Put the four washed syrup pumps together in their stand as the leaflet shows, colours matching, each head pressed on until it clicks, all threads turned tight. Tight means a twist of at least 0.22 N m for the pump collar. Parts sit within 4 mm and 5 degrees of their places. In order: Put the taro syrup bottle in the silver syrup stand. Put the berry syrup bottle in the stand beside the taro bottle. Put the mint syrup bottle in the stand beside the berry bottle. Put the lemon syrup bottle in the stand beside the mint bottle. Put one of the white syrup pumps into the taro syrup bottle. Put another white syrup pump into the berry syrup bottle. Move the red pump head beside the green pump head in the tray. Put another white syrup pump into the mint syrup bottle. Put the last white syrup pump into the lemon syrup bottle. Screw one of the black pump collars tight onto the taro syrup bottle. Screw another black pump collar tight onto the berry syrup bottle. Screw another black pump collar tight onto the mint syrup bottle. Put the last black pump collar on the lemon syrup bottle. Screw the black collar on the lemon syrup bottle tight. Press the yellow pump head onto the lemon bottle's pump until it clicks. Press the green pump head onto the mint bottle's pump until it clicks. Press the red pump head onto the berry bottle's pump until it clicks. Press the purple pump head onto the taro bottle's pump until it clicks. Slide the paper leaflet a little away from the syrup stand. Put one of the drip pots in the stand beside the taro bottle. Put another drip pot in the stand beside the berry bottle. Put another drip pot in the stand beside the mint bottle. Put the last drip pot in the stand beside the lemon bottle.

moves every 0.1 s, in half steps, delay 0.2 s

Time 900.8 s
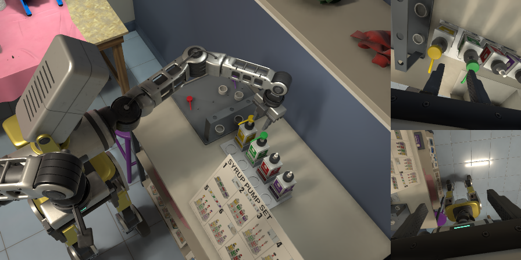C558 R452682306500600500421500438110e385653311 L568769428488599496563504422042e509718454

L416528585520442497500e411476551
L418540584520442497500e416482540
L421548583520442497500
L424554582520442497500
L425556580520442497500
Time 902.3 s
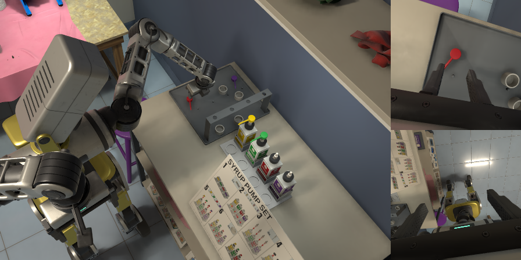C558 R452683306500600500421500438110e385653311 L510806488481594527582501557042e465708474

L497518505500500500500
hold
hold
L500500500
L499502502
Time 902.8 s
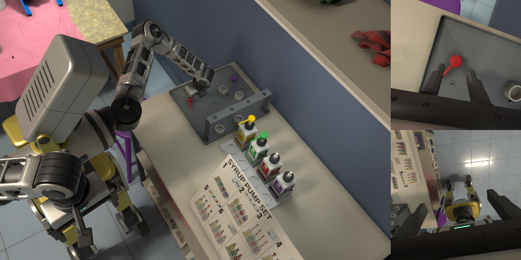C558 R452683306500600500421500438110e385653311 L509811490480594528581500559042e468709474

L495516504
L493532510
L491542513500502500500
L491544513
L492536512
L494528508
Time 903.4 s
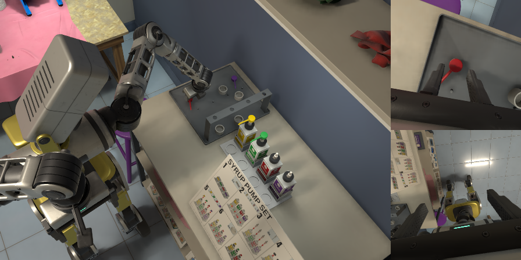C558 R452682306500600500421500438110e385653311 L507817492480594528581500559042e469713474

hold
hold
L500500500
hold
L500500500500500500460
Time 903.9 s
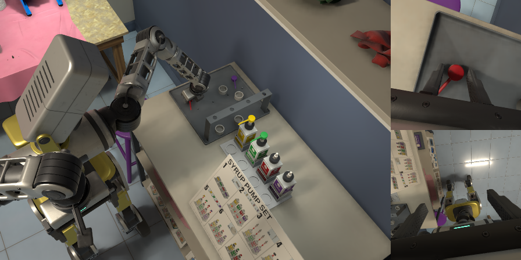C558 R452683306500600500421500438110e385653311 L506823493480594528581500558042e471716474

L500500500500500500460
L500500500500500500470
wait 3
L500498500
L500484500
L502468496
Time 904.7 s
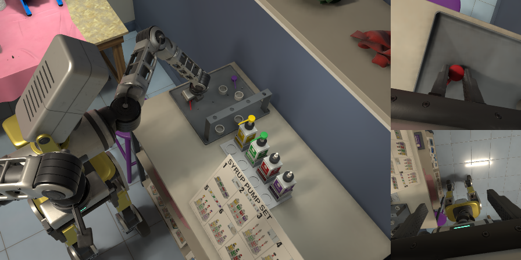C558 R452683306500600500421500438110e385653311 L506823493480594528581500558026e471716474

L511452488498506499500
L522442475496512498500
L535430459496518498500
L549422444496524498500e495464493
L560418432497530501500e505468491
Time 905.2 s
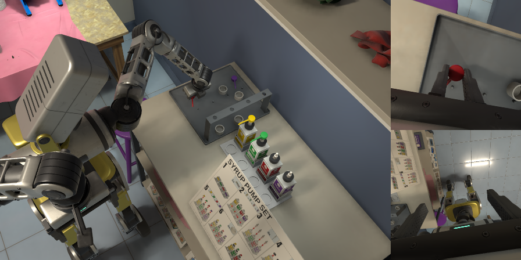C558 R452683306500600500421500438110e385653311 L509812490483595527584500554026e468710474

L566420424497534501500e516474490
L571424420499534502500e528480490
L573430416500534500500
L575434412500534500500
L575438411502532501500
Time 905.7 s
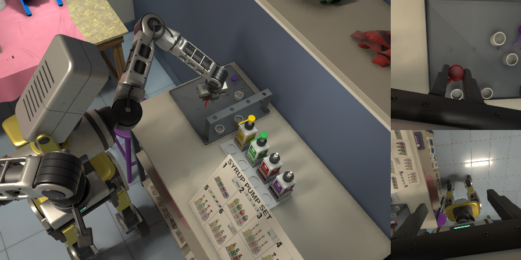C558 R452683306500600500421500438110e385653311 L526790471491595530596501527026e470701472

L577444407502532501500
L580448406503532499500e569522479
L580454406501532498500
L581458404501532498500
L582468403503532499500
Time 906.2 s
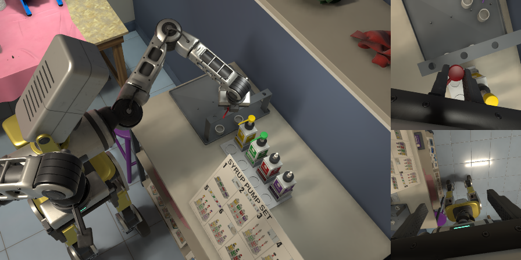C558 R452682306500600500421500438110e385653311 L546775446501595533600500497026e486702467

L585478400503534499500
L586490398501534498500
L585498400501532498500
L580504406501530498500
L573508416501526498500
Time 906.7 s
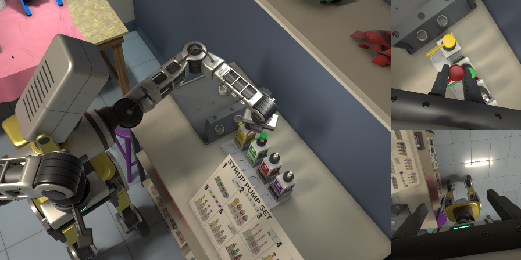C558 R452683306500600500421500438110e385653311 L569768420511594532594500467026e508714454

L560510432501522498500
L544514450501516498500
L525520473499510497500
L512524490
L503516499
